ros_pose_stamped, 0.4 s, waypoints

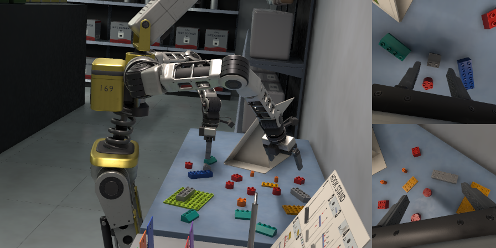R 575 -105 143, 43 37 -82, 65 -76 0, 110. L 339 192 68, 0 0 -100, -16 -99 0, 55. Base. Camera 38 -1808 675, 10 97 -23, 99 -8 7
right_pose: {position: {x: 0.5753, y: -0.1047, z: 0.1426}, orientation: {x: -0.896, y: -0.329, z: -0.281, w: 0.104}}
right_gripper: {position: 0.1100}
left_pose: {position: {x: 0.3393, y: 0.1917, z: 0.0680}, orientation: {x: 0.997, y: -0.078, z: 0.000, w: 0.001}}
left_gripper: {position: 0.0553}
base: {forward: 0.0000, left: 0.0000, turn_left: 0.000}

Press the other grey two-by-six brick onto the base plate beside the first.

right_pose: {position: {x: 0.6356, y: -0.0897, z: 0.0698}, orientation: {x: -0.928, y: -0.104, z: -0.354, w: 0.042}}
left_pose: {position: {x: 0.3392, y: 0.1912, z: 0.0681}, orientation: {x: 0.997, y: -0.079, z: 0.000, w: 0.002}}
